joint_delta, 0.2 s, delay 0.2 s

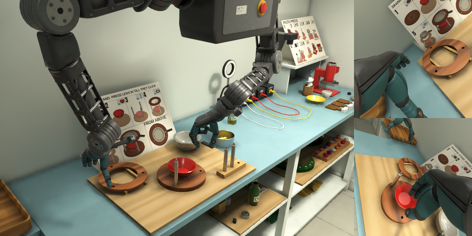R joints 1 23 -107 112 -40 -73 69, 4 70 952, 0 1 -100, 74 68 1, 32, tips 15 23 124, 23 70 126, 6 71 125, -10 40 66. L joints -43 88 -49 110 -74 -40 145, 123 434 920, 0 0 -100, -98 18 0, 96, tips 15 26 115, 21 -120 115, 4 -120 117, -13 -121 113. Torso joints 699. Base. Camera -708 892 1538, 66 -63 -41, -69 -73 2

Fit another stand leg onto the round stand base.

R493650453574404521582500t500500500m500501500r500500499 L500500500500501500499500t500501499i500500500m500500500r500501500
